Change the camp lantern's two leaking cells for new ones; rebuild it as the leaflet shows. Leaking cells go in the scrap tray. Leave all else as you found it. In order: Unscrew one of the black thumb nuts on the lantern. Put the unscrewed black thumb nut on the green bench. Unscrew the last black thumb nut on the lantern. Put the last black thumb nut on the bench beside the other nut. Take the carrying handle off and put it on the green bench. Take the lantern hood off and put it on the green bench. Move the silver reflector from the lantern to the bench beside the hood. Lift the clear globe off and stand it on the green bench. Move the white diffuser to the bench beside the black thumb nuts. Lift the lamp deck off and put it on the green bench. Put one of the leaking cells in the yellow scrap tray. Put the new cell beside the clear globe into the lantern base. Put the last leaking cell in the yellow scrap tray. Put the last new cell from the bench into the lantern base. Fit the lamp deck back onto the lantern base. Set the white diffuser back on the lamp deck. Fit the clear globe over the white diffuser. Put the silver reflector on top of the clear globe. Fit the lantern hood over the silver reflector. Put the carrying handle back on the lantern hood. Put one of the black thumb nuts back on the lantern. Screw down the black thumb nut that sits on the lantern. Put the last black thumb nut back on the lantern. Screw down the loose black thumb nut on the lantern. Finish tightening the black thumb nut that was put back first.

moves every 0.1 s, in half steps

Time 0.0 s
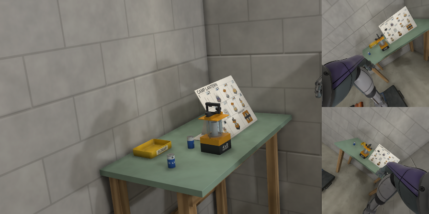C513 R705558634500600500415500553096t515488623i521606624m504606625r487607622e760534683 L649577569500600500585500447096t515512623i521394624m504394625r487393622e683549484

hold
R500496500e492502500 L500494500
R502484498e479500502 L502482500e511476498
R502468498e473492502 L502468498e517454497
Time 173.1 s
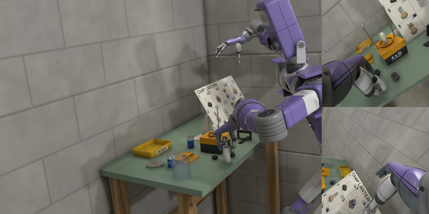C513 R583560742465594500406465501096t515488623i521606624m504606625r487607622e676570764 L559643637500600500581500442023t515480625i515427626m507457568r490458559e584593547

Lm500500506r500501506
Lm500499504r500501505
Lm499499503
L498490500
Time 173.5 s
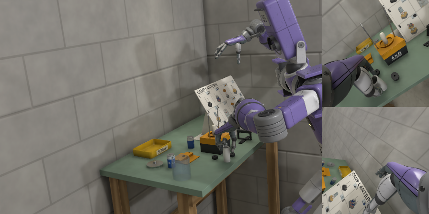C513 R583560742465594500406465501096t515488623i521606624m504606625r487607622e676570764 L559643637500600500581500442024t515480625i515426626m506456573r490459565e584593547

L500474500m500500501r500500501
L502452502
L503430505e491456506
L507416514t500497500i500502500e483444513
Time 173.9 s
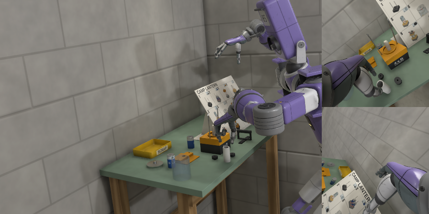C513 R583560742465594501406465501096t515488623i521606624m504606625r487607622e676570764 L559631638500600500581501442024t515480625i515426626m506457574r490459566e583587547

L517412528t501491499i501508499m500500499r500500499e474446525
L527422545t500497499i500503499m500500501r500501500e465450552
L536440563t500501500i499500500m500500501e455458570
L533456576500498500500r500500501e451462586
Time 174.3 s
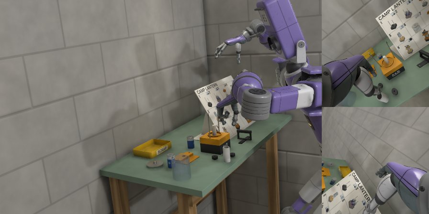C513 R583560742465594501406465501096t515488623i521606624m504606625r487607622e676569764 L565617647500600500581500442017t515476624i515430625m506457574r490460566e576576557

L521462586e454464601
L496464587e466466595
L467468579
L447476568
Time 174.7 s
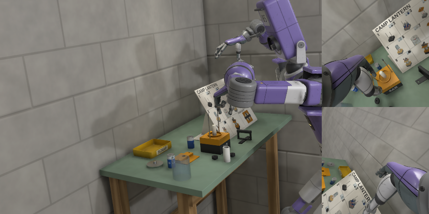C513 R583560742466594501406466501096t515488623i521606624m504606625r487607622e676570764 L562608667500600500582500442020t515478625i515429625m507457575r490460566e568569577

L437496556
L444522541
L459550528
L476564517
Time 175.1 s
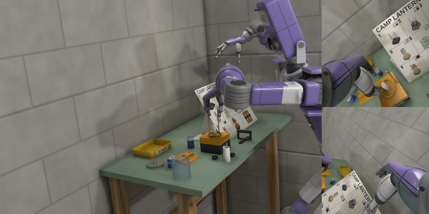C513 R583560742466594501406465501096t515488623i521606624m504606625r487607622e676570764 L552615676500600500582500442020t515478625i515429625m507457575r490460566e566573585

L489554506
L496534501
L500516500
hold
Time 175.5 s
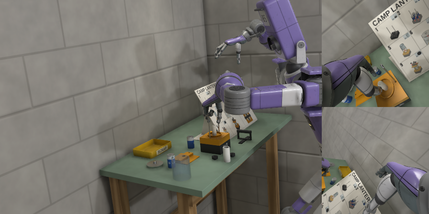C513 R583560742465594500406465501096t515488623i521606624m504606625r487607622e676570764 L551621676500600500582500442020t515478625i515429625m507457575r490460566e565578586

L500502500
hold
hold
hold
L500516500t500497500i500502500e500500498
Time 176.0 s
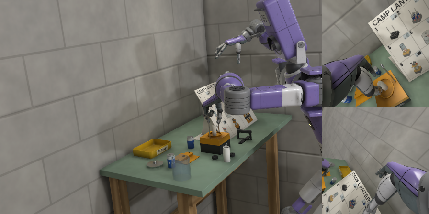C513 R583560742465594500406465501096t515488623i521606624m504606625r487607622e676570764 L551622676500600500582501442020t515478625i515429625m507457575r490460566e565578586

L498530500t501492499i501507499m500500499r500500499
L498532500t500497500i500502500
L500524500t500501500m499500500
L500514500m500500501
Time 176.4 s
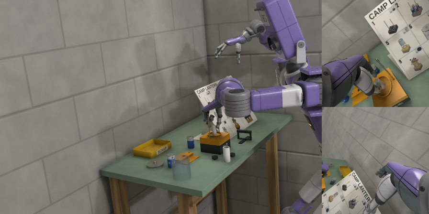C513 R582560742465594501406465501096t515488623i521606624m504606625r487607622e676570764 L551628676500600500582500442015t515474624i515432625m506457574r490460566e565581586

Li500499500r500500501
hold
Lt500497500i500503500
Lt500495500i500505500
Lt500495500i500505500
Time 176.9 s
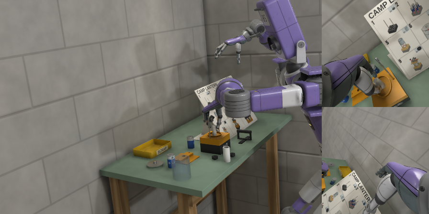C513 R583560742465594500406465501096t515488623i521606624m504606625r487607622e676570764 L551628676500600500582500442012t515473624i515433625m507457575r490460566e565581586

Lt500496500i500505500
Lt500499500i501505500
Lt500501500i501505500
Lt500498499i500502499
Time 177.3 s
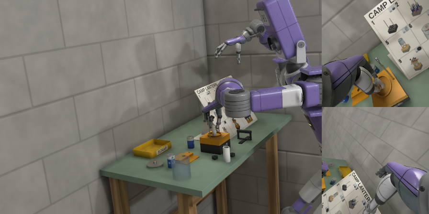C513 R583560742465594500406465501096t515488623i521606624m504606625r487607622e676570764 L551628676500600500582500442009t515472625i516439626m507457575r490460566e565581586

Lt501492498i501506498m500500499r500500499
Lt501486496i501510496m500500497r500500497
Lt501484496i502513496
Lt501486496m500500497r500500497
Lm500500497r500500497
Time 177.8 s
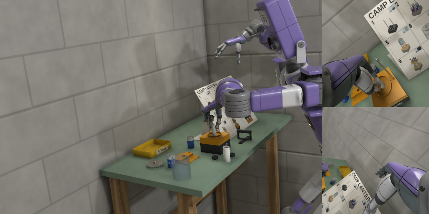C513 R583560742465594500406465501096t515488623i521606624m504606625r487607622e676570764 L551628676500600500582500442006t515469624i516439625m507457572r490460563e565581586

L500500500m500500497r500500497
Lm500500497r500500497
hold
L500498500t501485496i502515495m500500497r500499497
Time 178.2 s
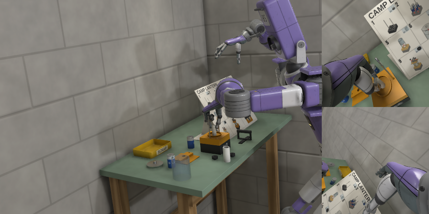C513 R583560742465594500406465501096t515488623i521606624m504606625r487607622e676570764 L551628676500600500582501442006t515469624i516439625m507456568r490460559e565581586

L500486500t502483495i503516494m500500497
L500470500m500500497r500499498
L500444500m500500497r500499498
L500420500m500499498
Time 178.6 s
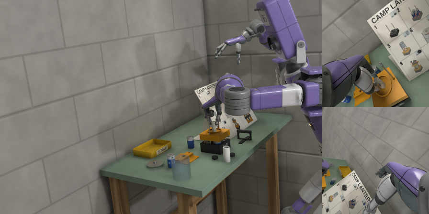C513 R582560742465594500406465501096t515488623i521606624m504606625r487607622e676570764 L551621676500600500582501442006t516469624i517439625m507456564r490458557e565578586

L502404500r499499499e503444503
L502398500e505438503
L500394500e509440508
L500390500e511440506
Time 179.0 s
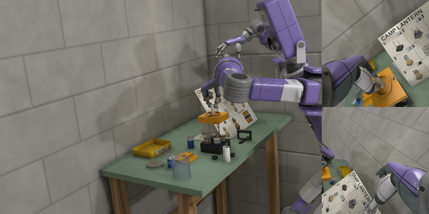C513 R583560742465594500406465501096t515488623i521606624m504606625r487607622e676570764 L551600676500600500582501442006t516469624i517440625m507455563r489457556e566565587

L499392496e514438509
L498396491
L493404476
L485418456
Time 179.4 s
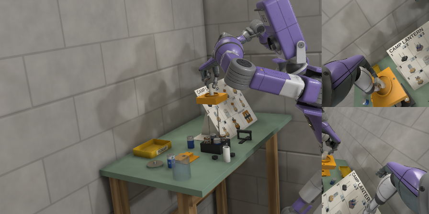C513 R583560742465594500406465501096t515488623i521606624m504606625r487607622e676570764 L551577673500600500582500442006t516469624i517440625m507455563r489457556e570554587

L474452429
L466482411
L465510407
L465526405e518534416
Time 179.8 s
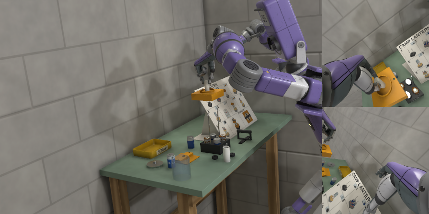C513 R582560742465594500406465501096t515488623i521606624m504606625r487607622e676570764 L544571656500600501582501442006t516469624i517440625m507455563r489457556e572556574

L465536407e521538421
L468542409e524544425
L469554416498502500500e527546430
L471568424
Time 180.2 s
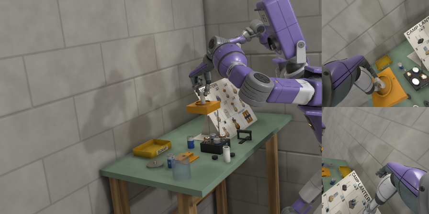C513 R583560742465594500406465501096t515488623i521606624m504606625r487607622e676570764 L537581636500600500581501442006t516469624i517440625m507455563r489457556e578565557

L477582442
L484596458
L492600478
L496606489
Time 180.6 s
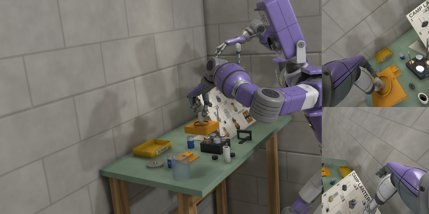C513 R583560742465594500406465501096t515488623i521606624m504606625r487607622e676570764 L533601626500600500581500441006t516469624i517440625m507455563r489457556e583577547

L498606498e514546484
L498608500t503483494e516544483
L500604500
L500596500
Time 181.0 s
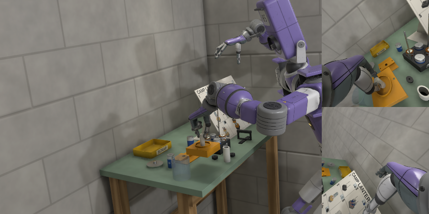C513 R582560742465594500406465501096t515488623i521606624m504606625r487607622e676570764 L533624626500600500581500441006t516469624i517439625m507455563r489457556e585587545

L500580500
L500560500
L500536500
L502522500
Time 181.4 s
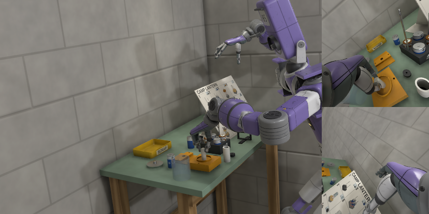C513 R582560742465594500406465501096t515488623i521606624m504606625r487607622e676570764 L533638626500600500581500442006t516469624i517439625m507455563r489457556e587594545

L500510500
hold
hold
hold
R493496484499496496500 L500502500502500500500t501491498i501508498
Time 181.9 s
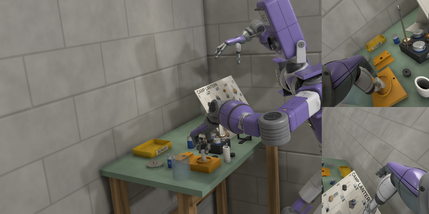C513 R583560742465594500406465501096t515488623i521606624m504606625r487607622e676570764 L533639626500600500581500442006t517469624i517440625m507455563r489457556e587595545

R485492466500492492500 Lt500499500i500501500
R473496443501488488500 L500500500t500501500i500499500
R465504425501484484500e381490530 Lt500501500i500499500
R468508430501486486500e374506526 L500496500t500502500i500498500
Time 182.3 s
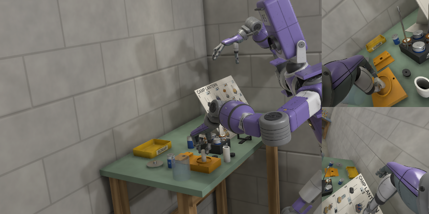C513 R578559730474597498404474492096t515488623i521606624m504606625r487607622e659566769 L533639626499600501581501442009t516471624i516437626m507455563r489457556e587595544

R477508452500490492500e433494508 L498488500t500503500i500498500
R484506462499492494500e498454489 L500482500t500505500i500495500m500501504r500501504
R484506460500492492500e518432481 L502480500t499504500i499495500m500502507r501502506
R479508453500490492500 L502478498t499501500i499498500m500501507r501502507
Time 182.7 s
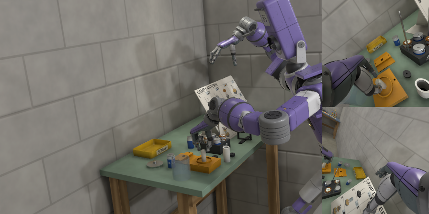C513 R574561720481598497403481486096t515488623i521606624m504606625r487607622e653558769 L533636626499600501581501442015t516475624i516433626m507457567r490459559e587594544

R469512436502486488500 L500456492500494500500t499502500i499496500m499500506r500501505
R462516416503482484500 L501432484500488500500m499499504r500500504e499462494
R461520406502480482500 L505422464500484500500t500502500m500500502e510456484
R461524412503482484500 L507424446500482500500m500500502e525460470
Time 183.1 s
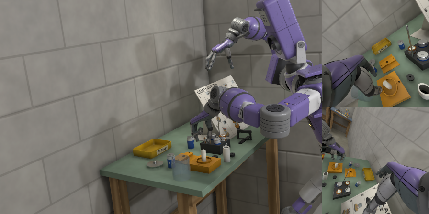C513 R567565704494600499404493474096t515488623i521606624m504606625r487607622e649536759 L534623622499600501585501448019t515477624i515429626m506457573r490459565e588587542

R470524437502486488500 L508432432500482500500m500500501r500500501
R482522461499490494500 L511442427498484498500
R492514482 L511450427498484498500
L509462437500486500500
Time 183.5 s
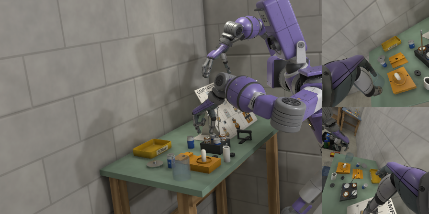C513 R563569694500600500406500467096t515488623i521606624m504606625r487607622e641528753 L536610607500600500591500460020t515477624i515428626m506457574r490459566e596581534

R500500500500500500500 L506478452500490500500
L505494468500494500500
L501502484
hold
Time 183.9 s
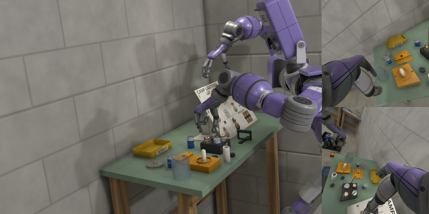C513 R563569694500600500406500467096t515488623i521606624m504606625r487607622e641528752 L537607599499600501593501464020t515477624i515428626m506457574r490459566e602580531

hold
hold
R500494500 L500496500500498500500
R500482500e494492507 L500482500e495500505
R502466498500500502500e494478511 L500464500e494498509
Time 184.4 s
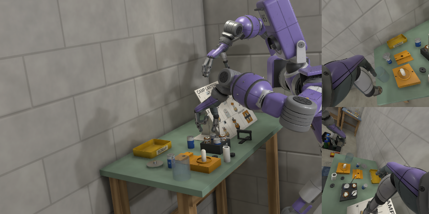C513 R563567694500600500406500467096t515488623i521606624m504606625r487607622e641528753 L537605599499600501594501465020t515477624i515428626m506457574r490459566e601580531

R502452500e496464507 L500452500500500502500e494488511
R502442500e500458502 L500442500e493480513
R502448500e500458500 L500446500e493476513
R502456500e502458500 L500454500e498474510
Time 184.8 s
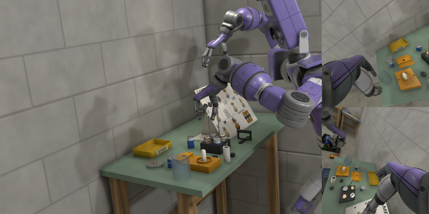C513 R563556694499600499406499467096t515488623i521606624m504606625r487607622e640519754 L537593599498600501594502465020t515477624i515428626m506457574r490459566e600576534

R500460500500500502500e504456501 L500460500e502474509
R500458500e504452499 L500460500e504472511
R500460500500500500500e503450497 L500460500e506472511
R498472500500500498500e499452496 L500474500e505478513
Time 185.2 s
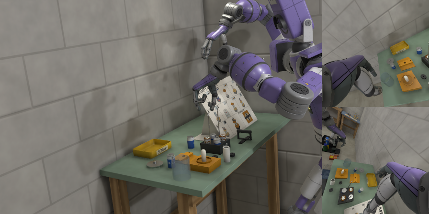C513 R563547694499600499406499467096t515488623i521606624m504606625r487607622e641509753 L537584599498600501594502465020t515477624i515428626m506457574r490459566e601570536

R494486499500500498500e497462497 L498488502500500498500e508490512
R494502501500500498500e494484501 L498504502e502504511
L500508500
hold
